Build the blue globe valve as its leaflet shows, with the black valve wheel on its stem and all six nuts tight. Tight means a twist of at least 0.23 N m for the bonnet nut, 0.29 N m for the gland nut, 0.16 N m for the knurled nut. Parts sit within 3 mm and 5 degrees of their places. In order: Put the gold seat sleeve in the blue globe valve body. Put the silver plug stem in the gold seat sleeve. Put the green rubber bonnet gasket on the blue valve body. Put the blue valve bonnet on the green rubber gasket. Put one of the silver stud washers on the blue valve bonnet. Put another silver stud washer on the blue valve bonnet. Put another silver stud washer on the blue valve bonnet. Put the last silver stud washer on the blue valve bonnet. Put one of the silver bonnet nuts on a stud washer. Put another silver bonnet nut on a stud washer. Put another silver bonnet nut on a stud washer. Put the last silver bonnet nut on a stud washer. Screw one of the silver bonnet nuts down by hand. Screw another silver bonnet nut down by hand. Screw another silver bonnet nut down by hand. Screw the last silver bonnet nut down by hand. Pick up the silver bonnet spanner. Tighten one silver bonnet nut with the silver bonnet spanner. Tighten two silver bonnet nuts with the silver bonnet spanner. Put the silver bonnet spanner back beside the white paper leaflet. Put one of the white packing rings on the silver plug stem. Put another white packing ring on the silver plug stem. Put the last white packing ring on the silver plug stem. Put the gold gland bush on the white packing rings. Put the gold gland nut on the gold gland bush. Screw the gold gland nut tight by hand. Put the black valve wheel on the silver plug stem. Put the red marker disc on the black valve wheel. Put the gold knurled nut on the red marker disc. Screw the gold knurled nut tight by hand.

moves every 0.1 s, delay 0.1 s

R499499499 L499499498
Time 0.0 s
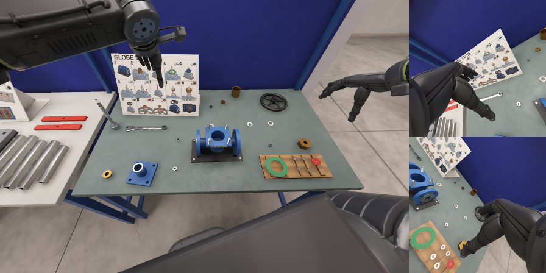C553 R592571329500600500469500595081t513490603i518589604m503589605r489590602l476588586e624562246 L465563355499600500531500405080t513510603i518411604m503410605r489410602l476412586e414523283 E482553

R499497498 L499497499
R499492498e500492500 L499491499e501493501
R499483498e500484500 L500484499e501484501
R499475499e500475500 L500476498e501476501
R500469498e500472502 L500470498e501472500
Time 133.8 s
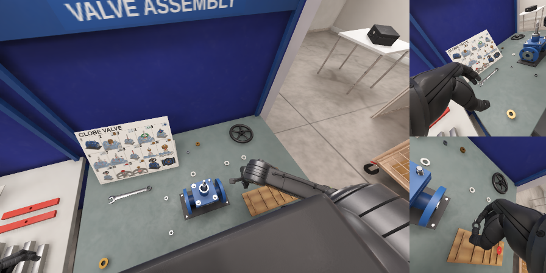C553 R541662309509595469500531595005t514525590i515549592m505537554r492535548l482535544e605601264 L381635238539592512496514401046t513490604i520431605m505431605r492466555l482467550e415589162 E482553

R449497507492479502500e472496561
R448496507493479503500i502492496m501501499r500501499l500501499e467500551
R450497507493481503500e465502543
R454499507494482503500e466500538
R460501506495485502500e468498533
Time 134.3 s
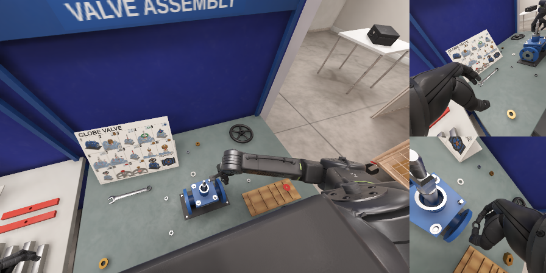C553 R519661312517591463471541586005t515526590i516549592m506538553r492536547l482535543e594599290 L381635238539592512496514401046t513490604i520431605m505431605r492466555l482467550e415589162 E482553

R467503505497489502500e472496527
R475504503498493501500e477497520
R483506502e483498514
R490506501e489498509
R495505500500500501500e494497507
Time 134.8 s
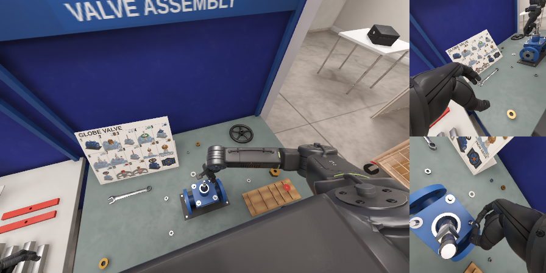C553 R507663313522590461459544580005t515526590i517549592m506538553r492536547l482535543e582599301 L382635238539591512496514401046t513490604i520431605m505431605r492466555l482467550e415589162 E482553

Re498497505
hold
R501500500
hold
hold
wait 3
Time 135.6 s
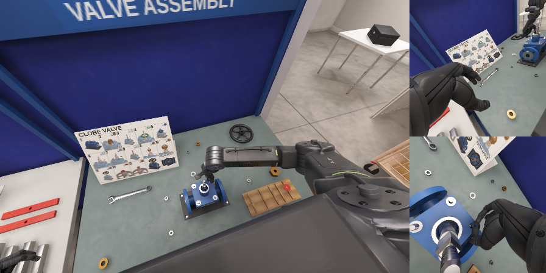C553 R506664314521590461458544580005t515526590i517549592m506538553r492536547l482535543e581598303 L381635238539591512496514401046t513490604i520431605m505431605r492466555l482467550e415589162 E482553

R502499498
hold
hold
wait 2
R501501500499501502500
R501502500498501503500
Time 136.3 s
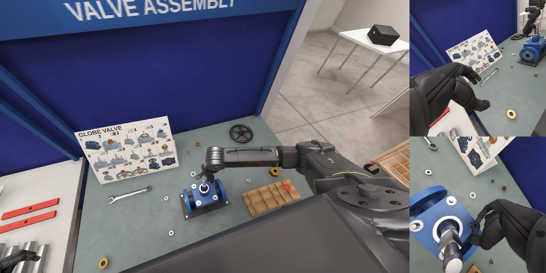C553 R506664313521590461458544580005t515526590i517549592m506538553r492536547l482535543e581598303 L381635238539591512496514401046t513490604i520431605m505431605r492466555l482467550e415589162 E482553

R502504499
R502504499499501501500
hold
R501501498
hold
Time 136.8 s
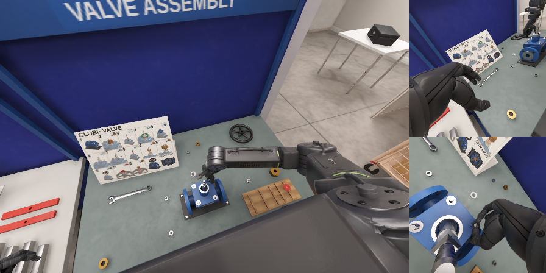C553 R506665313518589459459545579005t515526590i517549592m506538553r492536547l482535543e582598302 L381635238539591512496514401046t513490604i520431605m505431605r492466555l482467550e415589162 E482553

R502500497
R502501498503500502500
R502501498505500503500
R502501497509500505500
R502500497511500506500
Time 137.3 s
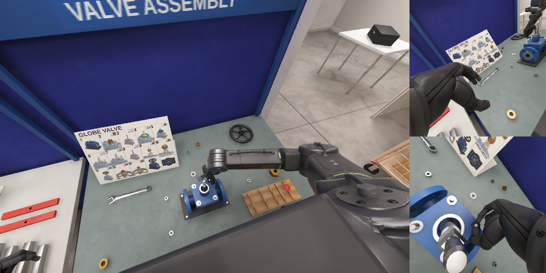C553 R506666313516591463458541581005t515526590i517549592m506538553r492536547l482535543e583598301 L382635238539591512496514401046t513490604i520431605m505431605r492466555l482467550e415589161 E482553

R502500497513500507500
R502501498514500507500
R502501498515500508500
R502502498515500508500
R502502498515500508500t500508497
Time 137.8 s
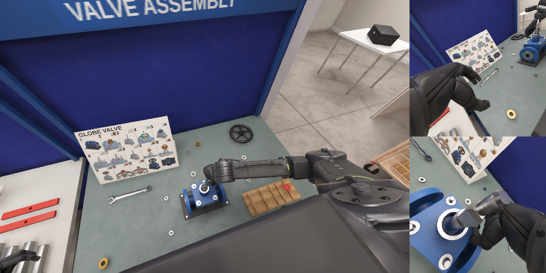C553 R506666313506598482455519587005t515526590i517548592m506538553r492536547l482535543e587599297 L381635238539591512496514401046t513490604i520431605m505431605r492466555l482467550e415589162 E482553

R501503498514500508500t500506498i500494497
R501502499510500506500t500502499i500498499
R501501499t500499500i500501500
Rt500498500i500502500
R501500500501500500500t500497500i500503500
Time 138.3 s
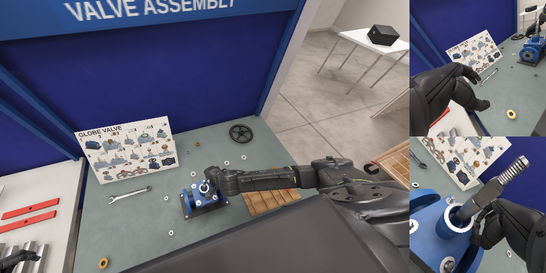C553 R506667313498600497454501589005t514526590i516549592m506538553r492536547l482535543e591601291 L381635238539591512496514401046t513490604i520431605m505431605r492466555l482467550e415589162 E482553

Rt500496500i500503500
Rt500494500i500509500m500500501r500499501l500499501
Rt500496500i499511500m500499504r500499504l500500502
Rt500499500i498512500m500498506r500499503l500499503
Ri497512501m499499506r500498503l501497503
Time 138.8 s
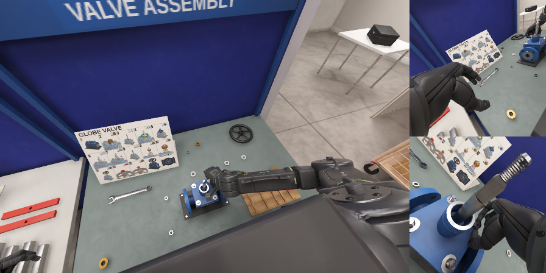C553 R506667313498600498454501589012t514520590i516553590m506537556r492535550l482535544e591601291 L381635238539591512496514401046t513490604i520431605m505431605r492466555l482467550e415589162 E482553

Ri497511501m499500505r500498503l500498504
Ri499501501
Ri500496500r500500502l500500502
hold
Rr500500501l501500501
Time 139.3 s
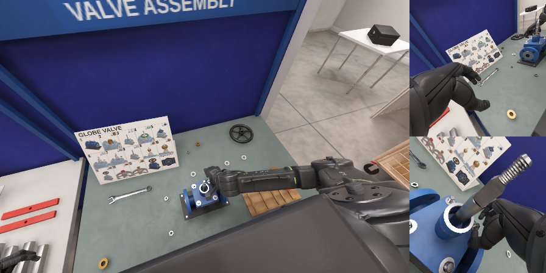C553 R506667313498600498454501589015t514521590i514560591m505537562r492533554l482533549e591601291 L382635238539591512496514401046t513490604i520431605m505431605r492466555l482467550e415589161 E482553

Ri500499500r500500501
R502498500500499500500i500499500r500501502l500500501
R506487502500497500500t500501500i500498500r500501501
R513476504500492500500t500500501i500499500
R524472507500481500500e530460509
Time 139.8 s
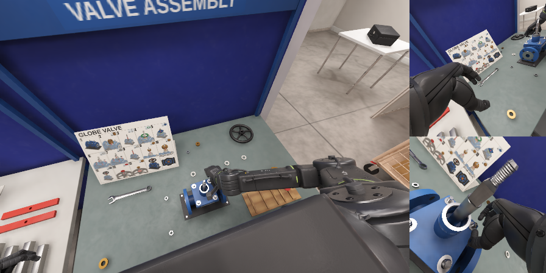C553 R507665313498600498452501588013t514521590i514558591m505537562r492534555l482533550e592600291 L382635238539591512496514401046t513490604i520431605m505431605r492466555l482467550e415589162 E482553

R535477510501471500500e537447508
R542487512501464500500
R546496512500461500500
R546506511500460501500
R543512510500461501500
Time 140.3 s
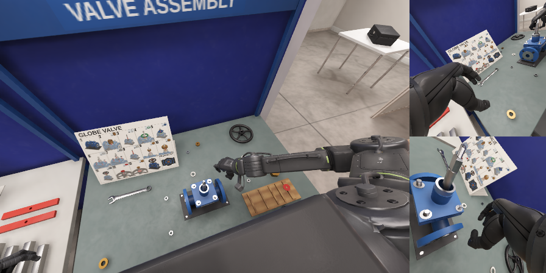C553 R523658318500600498417501556014t514521591i514558591m505537562r492534555l482533550e605580294 L381635238539591512496514401046t513490604i520431605m505431605r492466555l482467550e415589162 E482553

R534512510501469502500
R524510508501478501500
R519510507501485500500e488478522
R517510506501487499500
R516509506501487499500
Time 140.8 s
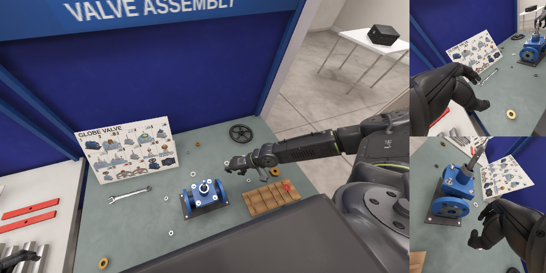C553 R535664320499600499402499519014t514521591i514558591m505537562r492534555l482533550e606566300 L381635238539592512496514401046t513490604i520431605m505431605r492466555l482467550e415589162 E482553

R519512504500483499500
R528519505500475500500
R536528506501475501500
R542537508501482502500
R542543508
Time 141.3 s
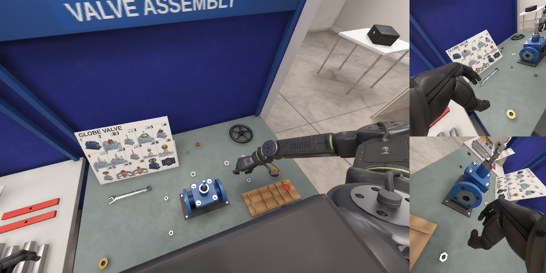C553 R546672323500600500401500489014t514521591i514558591m505537562r492534555l482533550e606571298 L381635238539592512496514401046t513490604i520431605m505431605r492466555l482467550e415589162 E482553

R536547507
R527544505
R516538503
R508528501
R503517500e492516496
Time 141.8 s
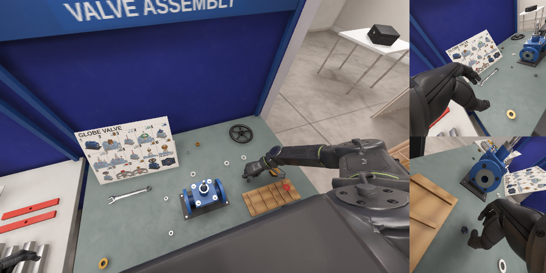C553 R559691326499600499401499485014t514521591i514558591m505537562r492534555l482533550e601585295 L381635238539592512496514401046t513490604i520431605m505431605r492466555l482467550e415589162 E482553

R501508500e497509496
Re500504497
hold
hold
hold
hold
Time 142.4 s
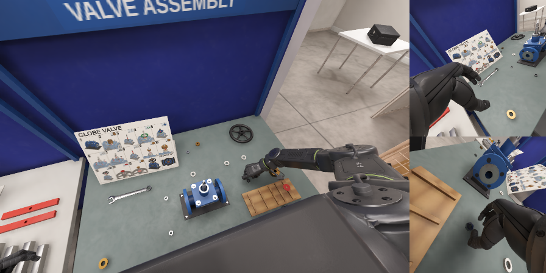C553 R560694326499600500401500484014t514521591i514558591m505537562r492534555l482533550e599590294 L381635238539592512496514401046t513490604i520431605m505431605r492466555l482467550e415589162 E482553

hold
R500503497500508499500
R499507496500515499500
R499510495500520499500e505507485
R499511496500521500500e504510483
R500512497500515500500e500512486
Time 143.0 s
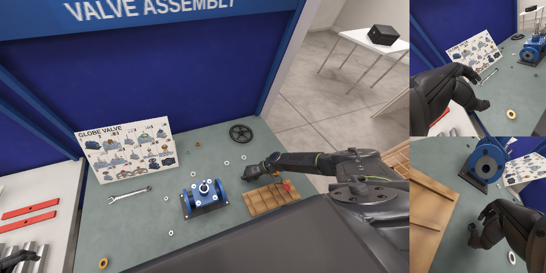C553 R559697325501600500400501502014t514521591i514558591m505537562r492534555l482533550e600591292 L381635238539592512496514401046t513490604i520431605m505431605r492466555l482467550e415589162 E482553

R500513499e496513490
R499510499501503500500e495510495
Re498505497
hold
hold
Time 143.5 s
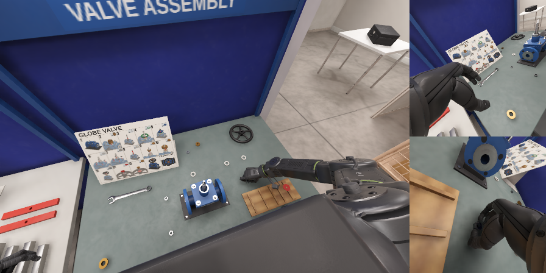C553 R559701325501600500401501512014t514521591i514558591m505537562r492534555l482533550e599595288 L381635238539592512496514401046t513490604i520431605m505431605r492466555l482467550e415589162 E482553

hold
Rt500502500i500498501
Rt500505500i500496501
Ri500495500
R501501500i501495500
Ri501495500
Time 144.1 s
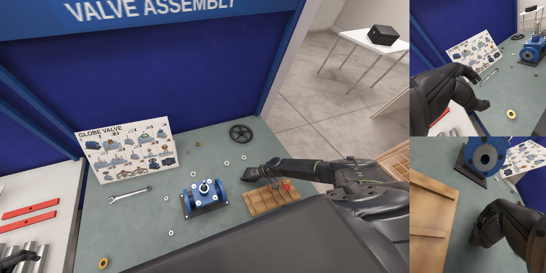C553 R559701325501600500401501512008t514525591i515554591m505537562r492534555l482533550e599595288 L381635238539591512496514401046t513490604i520431605m505431605r492466555l482467550e415589162 E482553

Rt500499499i500500501
Rt500500499i500499499l500500499
Rt501502498i500497498m500500497r500500497l501500498
R501499500
R500489500t501504499i501496499l501500498
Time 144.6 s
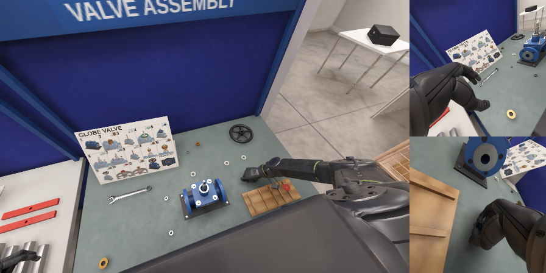C553 R559701325500600500401500512007t514525590i515552591m505537560r492534554l482533549e599596288 L381635238539592512496514401046t513490604i520431605m505431605r492466555l482467550e415589162 E482553

R499476500m500500497r500500498l500500498
R495460499500499500500r500500498l500500498
R489449497i500496499m500500497r499500498l500500498
R476446494499498501500m500500498r499500498
R463448492499498501500e510462515
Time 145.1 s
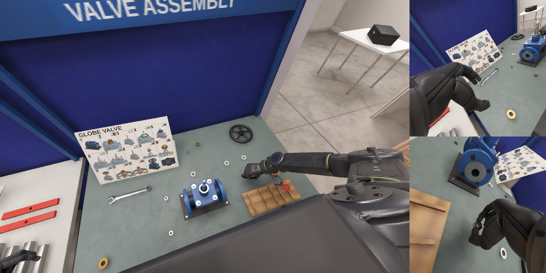C553 R557687325501600501401501512006t515525590i515551591m505537556r492534551l482533546e606586289 L381635238539592512496514401046t513490604i520431605m505431605r492466555l482467550e415589162 E482553

R453452491499497501500
R448455490t500504498m500501499r500501499l500501499
R445458489500498500500
R443461488500498501500
R441467487500498501500
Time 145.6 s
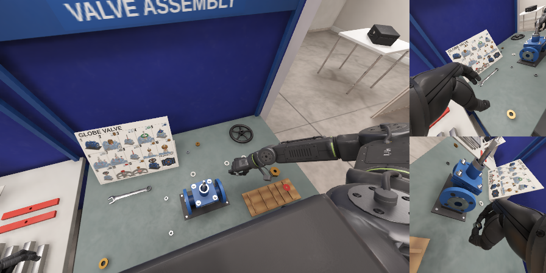C553 R536667321501600500400501508006t515525590i515551592m505538554r491535549l482534545e607572297 L381635238539592512496514401046t513490604i520431605m505431605r492466555l482467550e415589162 E482553

R440474485499498500500
R442487484499498500500
R447499485500498501500
R460509487500499501500
R473514491
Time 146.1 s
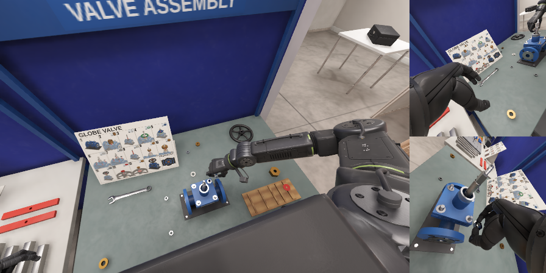C553 R511659315501600500400501504006t515525590i515551592m505538554r491535549l482534544e598577304 L381635238539592512496514401046t513490604i520431605m505431605r492466555l482467550e415589162 E482553

R486512495
R494508497
hold
hold
hold
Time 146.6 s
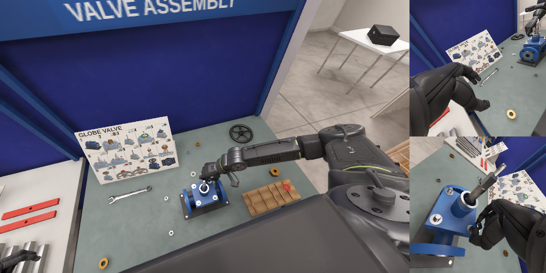C553 R505664313500600500400500504006t515526590i515551592m505538554r491535549l482534544e592583306 L381635238539592512496514401046t513490604i520431605m505431605r492466555l482467550e415589162 E482553

hold
Rt500503500i501495498r500501499l500501499
hold
hold
R501500499
R501502499
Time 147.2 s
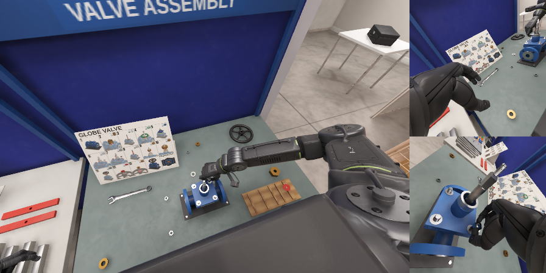C553 R505664313500600500400500504007t514525591i515550592m505538554r492536548l482535544e592583306 L381635238539591512496514401046t513490604i520431605m505431605r492466555l482467550e415589162 E482553

R501503499
R501503499
R501503500
R501504500
R501504500t501505498
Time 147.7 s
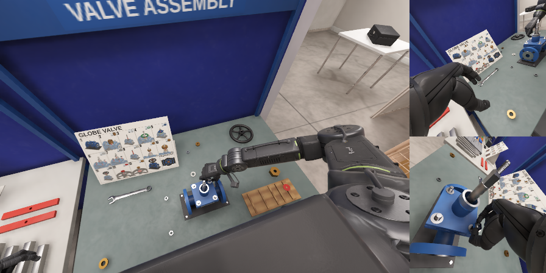C553 R505665313500600500400500504007t514525591i515550591m505538554r492536548l482535544e592584305 L381635238539591512496514401046t513490604i520431605m505431605r492466555l482467550e415589162 E482553

R501504499
R500504499
R500505499
R501504499
hold
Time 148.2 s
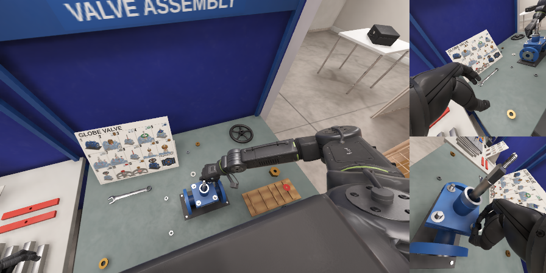C553 R505667313500600500400500504007t515525591i515550591m505538554r492536548l482535544e591585305 L381635238539592512496514401046t513490604i520431605m505431605r492466555l482467550e415589162 E482553

hold
R501501499500511500500
R501501499500524499500
R501501499500537500500
R501501499501546500500
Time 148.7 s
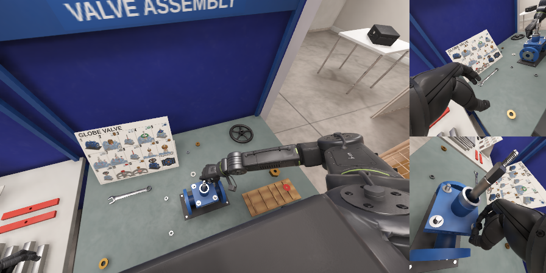C553 R505667313501600499402501521007t514525591i515550591m505538554r492536548l482535544e593588302 L381635238539591512496514401046t513490604i520431605m505431605r492466555l482467550e415589161 E482553

R502501500501550500500e502537459
R502500500501551500500
R501500500502547500500
R502500500502540500500t501503499i501497498
R502500500501526500500t500501500i500499500
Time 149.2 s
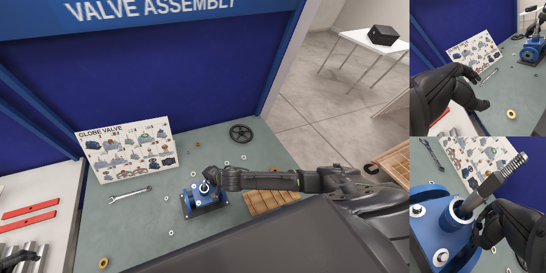C553 R505667313500600499439501579006t514525590i515550591m505538554r492536548l482535544e593603286 L381635238539591512496514401046t513490604i520431605m505431605r492466555l482467550e415589162 E482553

R502500499501513500500t500499500i500501500
Rt500498500
Rt500498500i500501500
R501500500t500497500i500502500
Ri500503500
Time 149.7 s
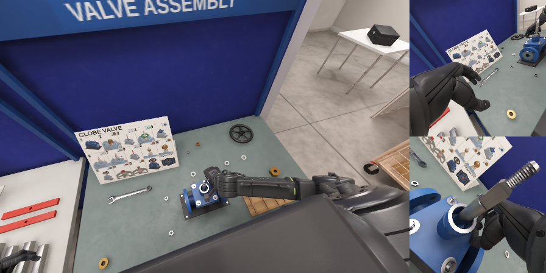C553 R506667313500600500454500589010t514523591i515553592m505538554r492536548l482535544e591607281 L381635238539591512496514401046t513490604i520431605m505431605r492466555l482467550e415589162 E482553

Rt500499500
Ri499502500m500499502r500500502l500500501
Rm500499504r500498503l500500503
Ri499501500m500500505r500498503l500499503
Rm500500505r500498503
Rm500500504l501498503
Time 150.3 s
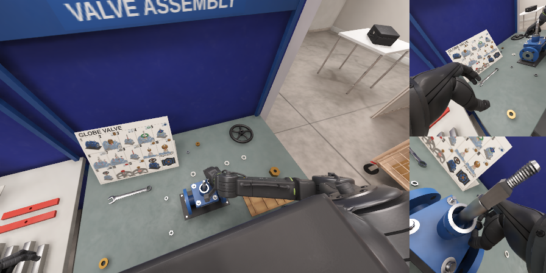C553 R506667313500600500454500589012t514521591i514556592m505537558r492534551l481534546e590608281 L381635238539591512496514401046t513490604i520431605m505431605r492466555l482467550e415589162 E482553

Rr500500502
R501498500
R501488500r500500501l500500501
R501476500r500500501e504493507
R500466499r500500501e505490510
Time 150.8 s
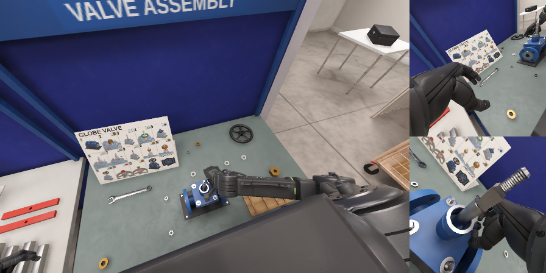C553 R506665313500600500454500589013t514521590i514557592m505537562r492533554l482532549e591607282 L381635238539591512496514401046t513490604i520431605m505431605r492466555l482467550e415589162 E482553

R500462499
R501465500r500501501l500500501
R501471500
R501482500
hold
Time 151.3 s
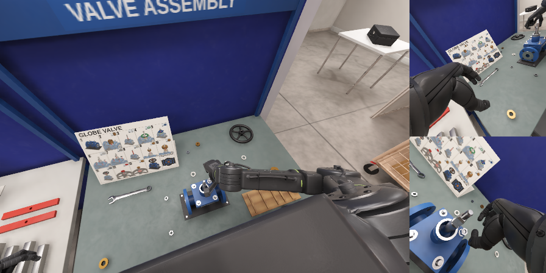C553 R506651313500600500454500589013t514521590i514557592m505537562r492534555l482532550e593604285 L381635238539591512496514401046t513490604i520431605m505431605r492466555l482467550e415589162 E482553

R501498499
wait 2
R501500500
R501500501498500500500
R503501502496499500500e501503495
R504501503494497500500e501506490
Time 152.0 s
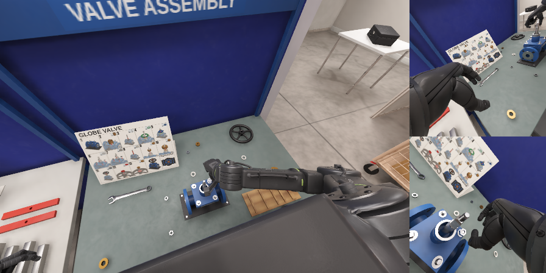C553 R506650313500600499454501589013t514521590i514557592m505537562r492534555l482532550e593603286 L381635238539591512496514401046t513490604i520431605m505431605r492466555l482467550e415589162 E482553

R507501504491496500500e502508484
R510500506489494501500e503509480
R514499508487494503500e504509475
R519496510487493506500e506509471
R525493513488493510500e507508467
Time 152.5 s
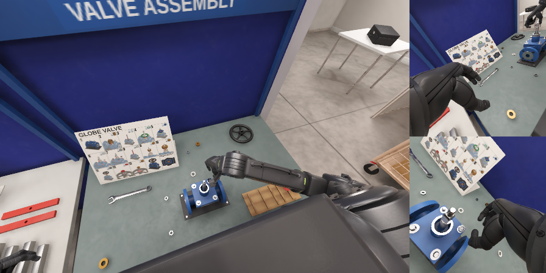C553 R509650315500599485448513584013t514521590i514557592m505537562r492534555l482532550e594606279 L381635238539591512496514401046t513490604i520431605m505431605r492466555l482467550e415589162 E482553

R531490514491493513500e509506464
R538488516495495515500e509504461
R544485517499496516500e510501461
R549482517502498516500e510498461
R552480516506500515500e509496464
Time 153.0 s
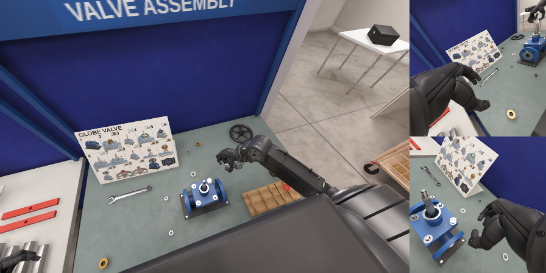C553 R522645320483594472437512577013t514521590i514557592m505537562r492534555l482532550e598608263 L381635238539591512496514401046t513490604i520431605m505431605r492466555l482467550e415589162 E482553

R552480514508502513500e509495466
R548481512509502510500e508494471
R541484509509502507500e506494477
R532487507507502505500
R520492504505502502500
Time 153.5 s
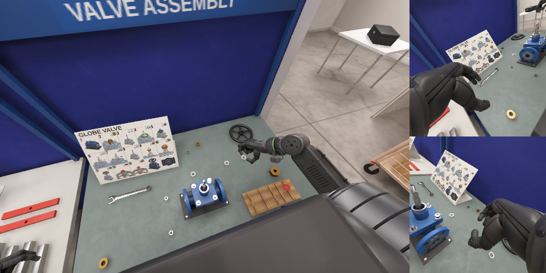C553 R542636327465592483438491578013t514521590i514557592m505537562r492534555l482532550e601606249 L381635238539591512496514401046t513490604i520431605m505431605r492466555l482467550e415589162 E482553

hold
hold
R500500500500500500500
R500500500
hold
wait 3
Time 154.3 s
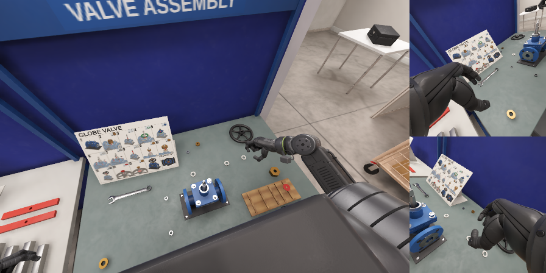C553 R547635328463592487439486578013t514521590i514557592m505537562r492534555l482532550e602605246 L381635238539592512496514401046t513490604i520431605m505431605r492466555l482467550e415589162 E482553

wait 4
R500500501
hold
hold
R500500500
hold
hold
R500502500 L500502500
R500509500e500509500 L500509500e500508499
R500518500e500518500 L500518500e500517499
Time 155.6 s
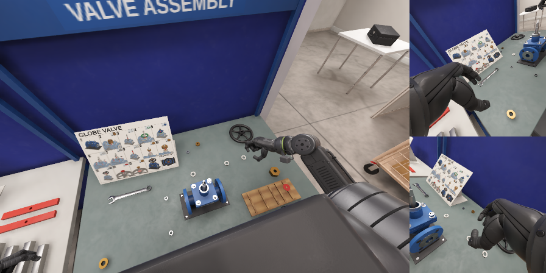C553 R547635328463592487439486578013t514521590i514557592m505537562r492534555l482532550e602605247 L381636238539592512496514401046t513490604i520431605m505431605r492466555l482467550e415589162 E482553

R500526500e499526499 L500526500e500525500
R501531500e498527499 L500531500e501528501
R501529500e499526499 L501529500e501527501
R500527500e500525500 L501527500e501525500
R500524500e501525500 L500524500e500524499
